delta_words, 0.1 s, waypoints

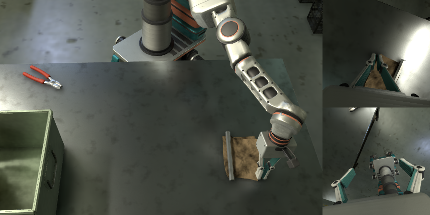R -239 805 1151, 0 100 0, -68 0 73, 144. L 360 1061 511, -6 98 -18, -99 -8 -9, 7. Camera 1083, 2 81 59, 100 -2 0

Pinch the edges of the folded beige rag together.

R right 0 open 1 L right 1 up 20 away 7 tipright 1 open 1
